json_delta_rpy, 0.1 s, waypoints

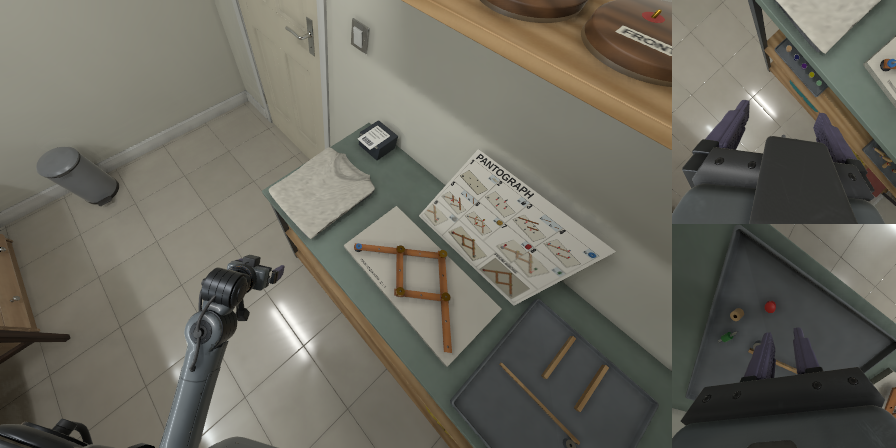R 71 -574 98, 0 0 -100, -8 100 0, 28. L 368 260 157, 47 2 -88, 1 -100 -2, 94. Base. Camera 220 14 860, 42 10 -90, 23 -97 0

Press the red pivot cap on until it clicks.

{"right": {"position": {"x": -26.4, "y": -20.2, "z": -15.9}, "rotation": {"roll": 0.0, "pitch": 0.0, "yaw": 0.6}}, "left": {"position": {"x": 0.6, "y": 0.2, "z": -0.3}}, "base": {"forward": -0.1, "left": -0.1, "turn_left": 0.0}}
